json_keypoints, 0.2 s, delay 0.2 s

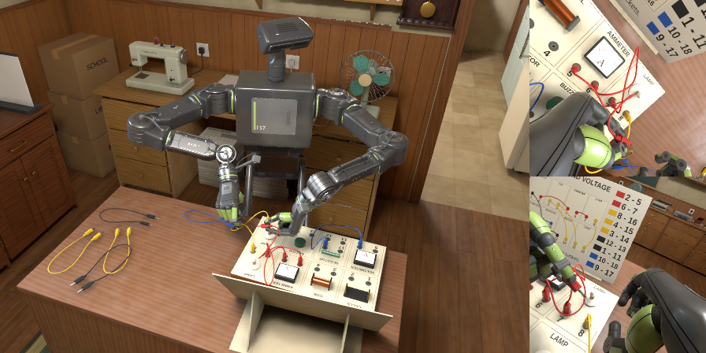R 470 -76 914, 20 33 -92, 98 -12 16, 12, tips 17 28 107, 17 66 108, 7 43 74, -10 41 65, -21 39 59. L 498 12 932, -23 -90 -38, -26 -32 91, 0, tips 12 -37 124, 16 -58 126, 6 -45 63, -10 -43 56, -22 -42 51. Base. Camera 1494 65 1827, -81 -6 -58, -8 100 1
{"right": {"points": [446.8, -115.2, 1024.5, 454.6, -73.6, 911.1, 485.9, -77.6, 916.3], "thumb": [17.2, 27.5, 106.7], "index": [17.3, 65.8, 108.1], "middle": [6.6, 43.3, 74.0], "ring": [-10.1, 41.3, 64.7], "little": [-21.4, 39.1, 59.3]}, "left": {"points": [525.4, 119.4, 977.8, 495.1, 8.7, 941.4, 500.4, 15.1, 923.2], "thumb": [12.3, -37.3, 124.4], "index": [16.4, -57.8, 125.8], "middle": [6.1, -45.0, 63.1], "ring": [-10.1, -43.3, 55.9], "little": [-21.8, -42.2, 51.2]}, "base": [0.0, 0.0, 0.000]}

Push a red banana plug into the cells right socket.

{"right": {"points": [447.0, -121.2, 1027.4, 431.3, -88.8, 911.7, 460.5, -75.5, 916.1], "thumb": [17.2, 27.1, 106.7], "index": [17.7, 66.0, 107.9], "middle": [6.6, 43.6, 73.4], "ring": [-10.1, 40.4, 65.4], "little": [-21.2, 39.2, 59.3]}, "left": {"points": [576.4, 149.2, 1010.7, 513.3, 72.5, 942.6, 523.8, 80.0, 927.3], "thumb": [18.1, -61.4, 114.8], "index": [20.1, -34.7, 115.7], "middle": [6.1, -44.5, 63.1], "ring": [-10.3, -43.6, 55.6], "little": [-21.2, -41.9, 51.1]}}
